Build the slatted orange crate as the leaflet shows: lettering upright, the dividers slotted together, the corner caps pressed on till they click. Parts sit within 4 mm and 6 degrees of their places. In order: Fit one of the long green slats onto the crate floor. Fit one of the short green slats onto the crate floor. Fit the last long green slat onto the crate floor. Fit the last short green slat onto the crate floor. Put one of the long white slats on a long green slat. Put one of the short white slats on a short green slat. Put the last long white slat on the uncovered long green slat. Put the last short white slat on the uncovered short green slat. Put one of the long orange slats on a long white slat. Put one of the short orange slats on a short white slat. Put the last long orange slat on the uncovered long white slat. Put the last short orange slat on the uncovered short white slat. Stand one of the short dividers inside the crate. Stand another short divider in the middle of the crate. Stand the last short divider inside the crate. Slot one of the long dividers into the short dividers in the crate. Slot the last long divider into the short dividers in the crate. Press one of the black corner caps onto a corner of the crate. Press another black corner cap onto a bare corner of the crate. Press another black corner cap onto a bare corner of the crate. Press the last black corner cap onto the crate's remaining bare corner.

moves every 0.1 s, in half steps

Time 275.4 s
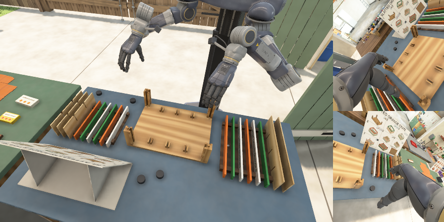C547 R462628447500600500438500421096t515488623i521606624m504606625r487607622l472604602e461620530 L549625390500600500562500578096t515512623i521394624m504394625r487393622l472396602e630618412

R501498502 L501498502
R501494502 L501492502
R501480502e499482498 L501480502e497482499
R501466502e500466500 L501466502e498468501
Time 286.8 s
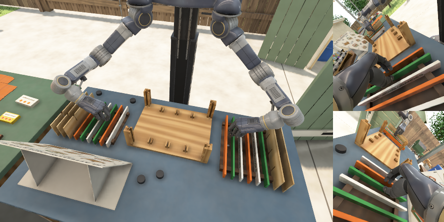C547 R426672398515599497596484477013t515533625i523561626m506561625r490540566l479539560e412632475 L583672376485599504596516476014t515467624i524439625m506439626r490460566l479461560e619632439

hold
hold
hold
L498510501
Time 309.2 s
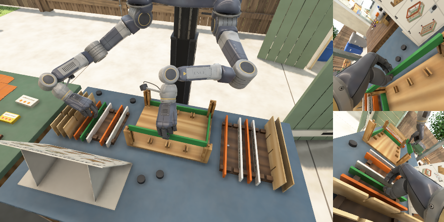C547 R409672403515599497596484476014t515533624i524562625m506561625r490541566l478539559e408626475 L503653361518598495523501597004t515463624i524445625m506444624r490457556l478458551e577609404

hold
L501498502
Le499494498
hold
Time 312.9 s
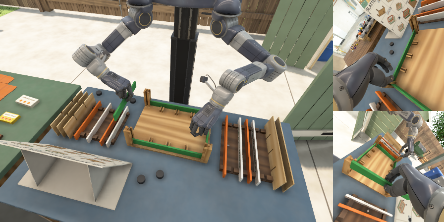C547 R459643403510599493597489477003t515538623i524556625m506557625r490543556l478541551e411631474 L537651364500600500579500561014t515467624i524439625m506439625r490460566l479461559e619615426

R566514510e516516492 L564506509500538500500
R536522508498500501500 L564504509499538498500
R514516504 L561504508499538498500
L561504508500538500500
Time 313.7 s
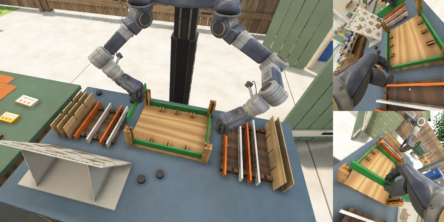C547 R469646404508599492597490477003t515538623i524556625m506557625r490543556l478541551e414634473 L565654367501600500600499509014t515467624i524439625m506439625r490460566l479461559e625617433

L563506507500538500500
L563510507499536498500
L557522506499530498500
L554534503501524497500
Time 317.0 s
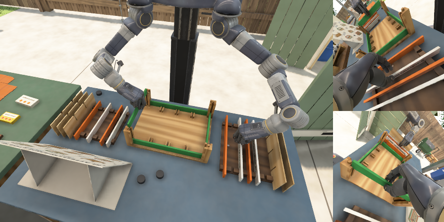C547 R468656403505600500597495478003t515538624i523556625m506556625r490543556l478541551e416635473 L588672367502600500597498476014t515467624i524439625m506439625r490460566l479461559e623618432

hold
R499504503 L499500503
R499524503 L498512501499500498500
R499546503 L498524501
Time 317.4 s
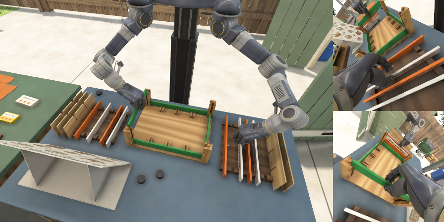C547 R468658404505600500597495478003t515538624i523556625m506556625r490543556l478541551e417637473 L588673367502600499597498476014t515467624i524439625m506439625r490460566l479461559e623618432

R499558503e510518515 L499526503
R499560503e511518517 L499522503
R499560503e515520515 L499522503
R500558500e514518513 L499520503t500496500i500504500m500504500
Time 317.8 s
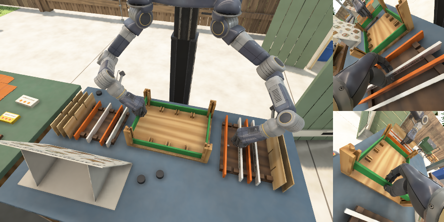C547 R468672404506600500597495478003t515538624i523556625m506556624r490543556l478541551e420641477 L588679367502600499597498476014t515467624i524439625m506439625r490460566l479461559e622620432

R501546502 L499512503i500505500m500505500
R499534503t501513495i499493497m500494497 L499504503t500496500i500505500m500505500
R499516503499500498500t500505498i500498499m500498499 Lt500496500i500505500m500505500
Rt500499500i500501500m500501500 Lt500501500i500506500m500505500
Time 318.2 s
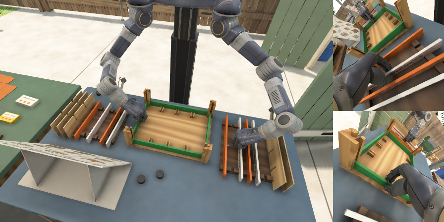C547 R469679404506600500597494478003t515538624i523556625m506556624r490543556l478541551e422644479 L588681367502600499597498476006t515464625i524443626m507443625r490460566l479461559e621621432

Rt500498500i500502500m500502500 Lt500493498i499503499m500503499r500500499
Rt500497500i500503500m500504500 Lt501485495i498506497m499505497r500500497l500500498
Rt500496500i500504500m500504500 Lt502477491i498507496m499507495
R501494502 L501496502t502480492i498508496r500500497l501500497
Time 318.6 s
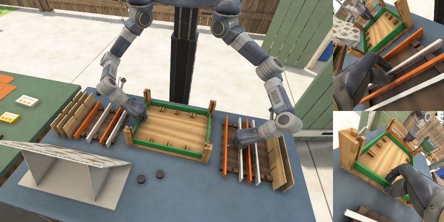C547 R469679404506600500597494478010t515535624i523560625m506560625r490543556l478541551e422644479 L588681367502600499597497476003t515463624i523445626m506445625r490460564l479460558e621621432

R499468503500500504500t500497500i500503500r500498503l501498502 L499484503t503480492i498511496m499510495r500500497
R496442500500500509500t500499500i501500500m500500501r500498506l501498505 L498466501t502481493l501499498
R471440493499500507500r500499505l500499504 L498448501r500500497l500500498
R446452483498502505500r500500503l500499503 L497434504
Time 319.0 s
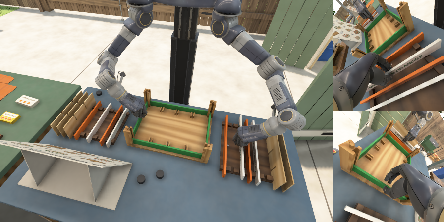C547 R466670403502600500598498478014t515532624i524561625m506562625r490541561l478540555e419640476 L588674366502600499597497476003t515462624i524445626m506445625r490460561l479460555e623619432

R424468477r500500502l500500502 L489420506r500500497l500500498e515464494
R413484474501502502500r500500502 L479410507
R418500473501502502500r500500502l501500502e481468485 L469406510
R431512478r500500502 L459406513500496500500r500499498l500499498
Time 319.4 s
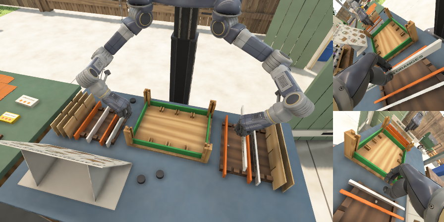C547 R449666397500600500597500476014t515532624i524561625m506561626r490541563l478539557e414633473 L584656368503600499597497476003t515462624i524445626m506445625r490460558l479460553e626612431

R454526486499500503500r500500502l501500502 L451422526500486500500
R479534495500500504500r500500502 L445446538501476502500e518496522
R494524501r500500502l500500502 L445470545501468502500
Rl500500501 L448488548501464502500r499498499l500499499
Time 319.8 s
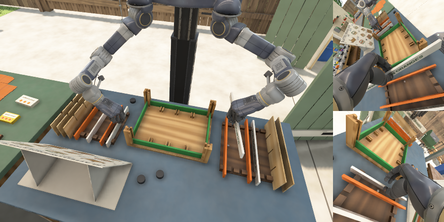C547 R442672395498600501597502476014t515532624i524561625m506561626r490541565l479539559e414633472 L573643375503600500600497492003t515462624i524445626m506445625r490459557l478459551e630610436

L450498547500462504500
L450500547500462504500
L450500547501464502500e511514533
L450498547501464502500e510508527
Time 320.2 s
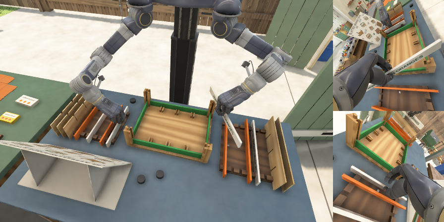C547 R442672395498600501597502476014t515532624i524561625m506561626r490541566l479539560e414632472 L562643385501600500598499520003t515462624i524445626m506445625r490457556l478458551e633615444

L448498548501464502500e508508523
L450500547499462503500e506508520
L450500547499462503500
L450498547502464504500
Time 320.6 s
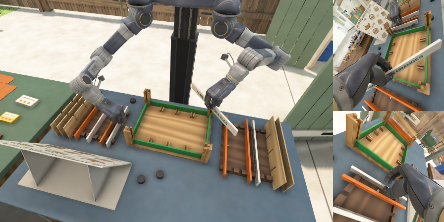C547 R442672395498600501597502476014t515532624i524561625m506561626r490541566l479539560e414633472 L551643395500600500588500547003t515462624i524445626m506445625r490457556l478458551e634617449

L450498547502464504500
L450500547501462502500
L450498547501462502500
L450498547501464502500
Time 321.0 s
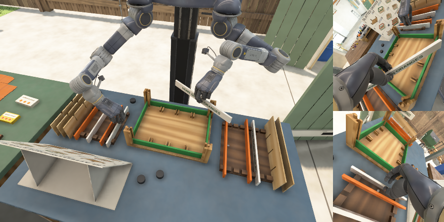C547 R442672395498600501597502476014t515532624i524561625m506561626r490541566l479539560e414632472 L540643405498600500572501569003t515462624i524445626m506445625r490457556l478458551e631618444

L450500547501464502500
L450500547501462502500
L450498547501462502500
L450498547501462502500e392496399
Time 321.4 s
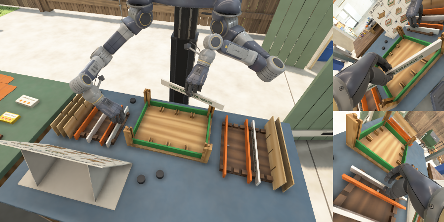C547 R442672395498600501597502476014t515532624i524561625m506561626r490541566l479539560e414632472 L529643415497600500550502586003t515462624i524445626m506445625r490457556l478458551e617619426

L450500547499462503500e374476399
L452502546499464503500e364462411
L464512535500474500500e396464440
L477520521500484500500e438474469
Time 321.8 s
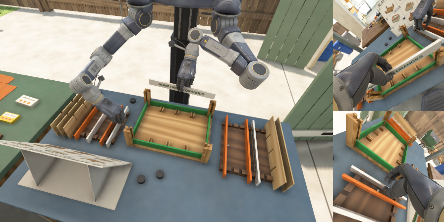C547 R442672395498600501597502476014t515532624i524561625m506561626r490541566l479539560e414632472 L519644424496600499527503596003t515462624i524445626m506445625r490457556l478458551e591613408

L492516511e476484488
hold
L502500504
hold
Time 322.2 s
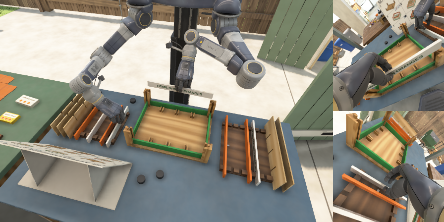C547 R442672395498600500597502476014t515532624i524561625m506561626r490541566l479539560e414633472 L518647425496600498524503597003t515462624i524445626m506445625r490457556l478458551e588611407

L501498502500498500500
hold
L501506502501500502500t503481493i497512495e510494502
L502520499500500504500e520484503
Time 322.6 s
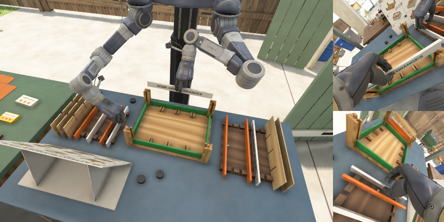C547 R442672395498600500597502476014t515532624i524561625m506561626r490541566l479539560e414633472 L518647425495600499523502597003t515462624i523445626m506445625r490457556l478458551e588611407

L502526499e520480499
L503524501e513490500
L503520501
L503516501
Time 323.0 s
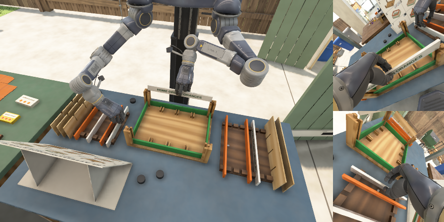C547 R442672395498600501597502476014t515532624i524561625m506561626r490541566l479539560e414632472 L518653425494600498523503597003t515463624i523445626m506445625r490457556l478458551e591609407

L504514503499500498500
L499516503499500494500
L499514503498500492500
hold
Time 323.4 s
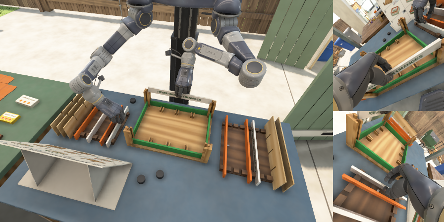C547 R442672395498600500597502476014t515532624i524561625m506561626r490541566l479539560e414632472 L518656425497600498523503597003t515463624i523445626m506445625r490457556l478458551e589610406

L501500502
hold
hold
hold
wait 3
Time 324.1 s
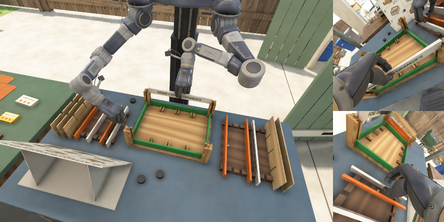C547 R442672395498600500597502476014t515532624i524561625m506561626r490541566l479539560e414632472 L518656425498600497523503597003t515463624i523445626m506445625r490457556l478458551e588610406

R503512501 L502522504
R503524501 L501546502
R503528501 L501554502e506512506
R501526502 L501550502500498500500e502510504
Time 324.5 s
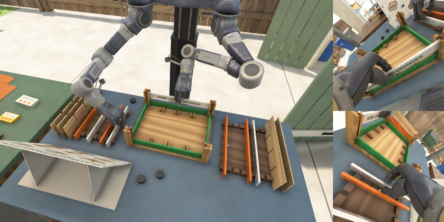C547 R442677395498600501597502476014t515532624i524561625m506561626r490541566l479539560e415634473 L518666425498600497523503597003t515463624i523445626m506445625r490457556l478458551e589612407

R501524502 L501542502e502510504
R501520502 L501530502
R501512502 L501514502
hold
